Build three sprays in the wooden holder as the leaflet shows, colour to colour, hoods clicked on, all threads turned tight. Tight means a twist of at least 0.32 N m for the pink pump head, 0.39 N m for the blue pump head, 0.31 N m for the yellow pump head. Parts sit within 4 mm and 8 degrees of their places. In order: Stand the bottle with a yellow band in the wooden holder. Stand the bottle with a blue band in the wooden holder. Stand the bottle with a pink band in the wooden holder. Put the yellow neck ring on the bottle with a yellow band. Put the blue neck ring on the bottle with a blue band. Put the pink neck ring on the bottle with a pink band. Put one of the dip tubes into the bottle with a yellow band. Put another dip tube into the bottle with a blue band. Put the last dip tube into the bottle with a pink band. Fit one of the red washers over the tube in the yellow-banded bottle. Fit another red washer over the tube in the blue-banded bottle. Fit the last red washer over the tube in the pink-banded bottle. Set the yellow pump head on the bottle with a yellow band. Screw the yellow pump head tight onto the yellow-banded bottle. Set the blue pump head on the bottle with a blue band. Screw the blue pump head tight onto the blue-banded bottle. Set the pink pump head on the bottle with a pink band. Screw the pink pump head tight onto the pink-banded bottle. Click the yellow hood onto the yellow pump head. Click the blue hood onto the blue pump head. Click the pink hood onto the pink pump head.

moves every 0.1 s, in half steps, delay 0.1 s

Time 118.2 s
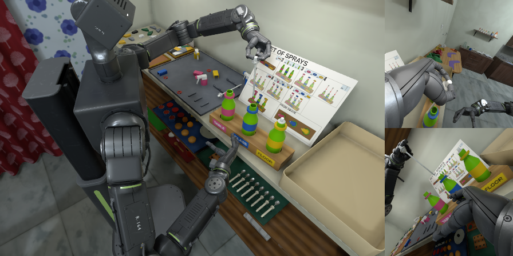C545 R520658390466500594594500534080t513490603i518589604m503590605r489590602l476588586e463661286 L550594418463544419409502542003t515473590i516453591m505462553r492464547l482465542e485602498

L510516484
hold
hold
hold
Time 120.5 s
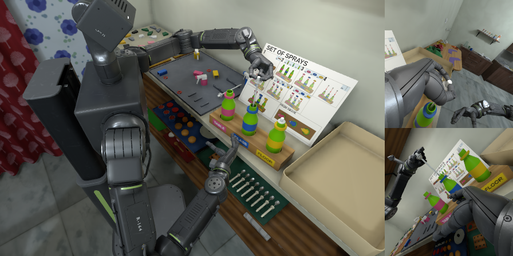C545 R520658390466500594594500534080t513490603i518589604m503590605r489590602l476588586e463660286 L553615415461540417409496541003t514473590i516453591m505462553r492464547l482465542e485614498

L496598501
L498590500
L498574500
L498556500
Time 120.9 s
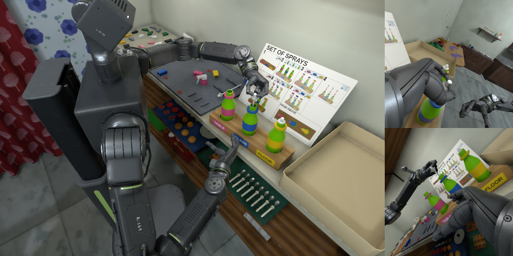C545 R520658390466500594594500534080t513490603i518589604m503590605r489590602l476588586e463660286 L552632415461539417409496541003t514473590i516453591m505462553r492464547l482465542e483623498

L498532500
hold
hold
hold
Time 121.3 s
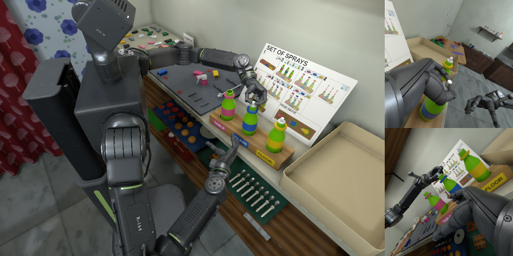C545 R520658390466500594594500534080t513490603i518589604m503590605r489590602l476588586e463660286 L553638415461540417409496541003t515473590i516453591m505462553r492464547l482465542e483625497

Li500503499
Lt500499500i500501500
L498498498t500501500i500499500
Lt500502500
L498496498t500502500i500498500
L498496500t500503500i500498500
L498490500t500505500i500493500m500501501r500500501l500501501
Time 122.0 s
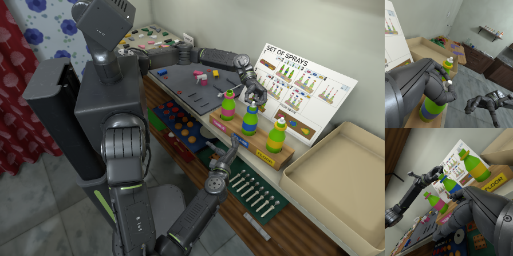C545 R520658390466500594594500534080t513490603i518589604m503590605r489590602l476588586e463661286 L553638414461540417409496541007t514476590i515450592m505462553r492464547l482465542e483625497

L498484500t500502500i499494499m500501504r500502503
L496472501m500500505r500502505l500501503
L496458501500500498500t500498500i499498500m500500505r500501503l501502504e505474503
L499438506504500489500m500500505r500500502l501501505
